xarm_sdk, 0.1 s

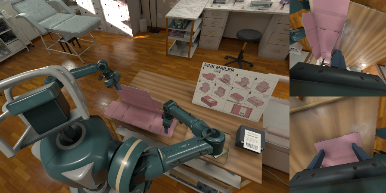R 431 -217 15, 0 0 -100, -100 0 0, 87. L 475 148 175, 0 -40 -92, 100 -2 0, 0. Base. Camera -60 -378 897, 56 36 -74, 43 -89 -10
right.set_servo_cartesian([430.8, -216.6, 14.6, -180.0, 0.0, -90.1])
right.set_gripper_position(675)
left.set_servo_cartesian([474.6, 148.1, 175.4, 179.7, 23.7, 88.9])
left.set_gripper_position(0)
base.move(0.0, 0.0, 0.0)

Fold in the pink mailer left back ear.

right.set_servo_cartesian([428.8, -216.9, 0.7, -180.7, 0.1, -90.5])
right.set_gripper_position(679)
left.set_servo_cartesian([537.3, 146.2, 175.4, 177.3, 23.6, 88.9])
base.move(0.0, -0.1, 0.0)
